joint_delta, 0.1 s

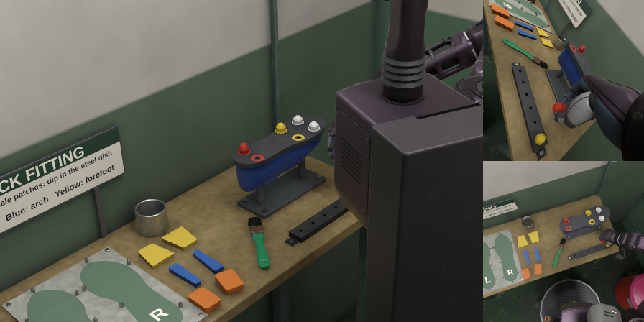R joints 105 53 -129 122 73 -26 15, 425 -103 125, 1 0 -100, 49 87 0, 9, tips 13 24 104, 13 54 105, 5 38 53, -9 35 48, -18 34 44. Torso joints 699. Base. Camera -838 569 959, 82 -28 -50, -35 -93 -5

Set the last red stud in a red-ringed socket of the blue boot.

R510496589468762420218491t501513496i502488496m500500500r500500500l500500500 T501 B500500500
